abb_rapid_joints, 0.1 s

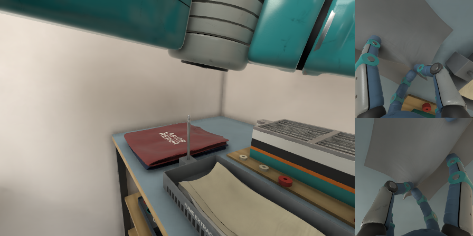R joints 45 75 -58 137 72 -84 108, 304 -296 52, 1 0 -100, 80 -60 1, 0, tips 0 -10 121, 75 0 122, 0 3 118, -80 0 121. L joints 91 -1 -84 68 -92 78 -130, 376 -126 52, -1 0 -100, -80 60 1, 0, tips 0 9 121, 76 0 122, 0 -3 119, -75 0 122. Torso joints 430. Base. Head 39 15. Camera 150 59 271, 75 61 -26, 63 -78 0
T_ROB_R: MoveAbsJ [44.8,74.9,-58.0,137.0,72.2,-83.8,108.0], vmax, fine, tool0;
T_ROB_R: g_MoveTo 0.0;
T_ROB_R: Set_thumb [0.0,-9.6,121.4];
T_ROB_R: Set_index [75.2,0.0,122.0];
T_ROB_R: Set_middle [0.0,3.0,118.3];
T_ROB_R: Set_ring [-79.8,0.0,120.7];
T_ROB_L: MoveAbsJ [90.6,-1.3,-84.2,68.2,-91.9,78.1,-130.1], vmax, fine, tool0;
T_ROB_L: g_MoveTo 0.0;
T_ROB_L: Set_thumb [0.0,9.1,120.9];
T_ROB_L: Set_index [75.7,0.0,121.6];
T_ROB_L: Set_middle [0.0,-2.9,118.6];
T_ROB_L: Set_ring [-75.0,0.0,122.2];
Set_torso [429.8];
Set_base [0.0,0.0,0.0];
Set_head [38.9,15.0];

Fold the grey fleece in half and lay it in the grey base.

T_ROB_R: MoveAbsJ [47.6,76.1,-55.7,138.1,77.0,-85.8,108.3], vmax, fine, tool0;
T_ROB_R: Set_thumb [0.0,9.5,108.3];
T_ROB_R: Set_index [75.1,0.0,121.8];
T_ROB_R: Set_middle [0.0,-19.8,99.7];
T_ROB_R: Set_ring [-84.1,0.0,117.4];
T_ROB_L: MoveAbsJ [92.8,0.3,-82.3,70.0,-90.2,80.1,-129.6], vmax, fine, tool0;
T_ROB_L: Set_thumb [0.0,-9.9,107.6];
T_ROB_L: Set_index [75.8,0.0,121.5];
T_ROB_L: Set_middle [0.0,19.9,100.1];
T_ROB_L: Set_ring [-74.9,0.0,122.3];
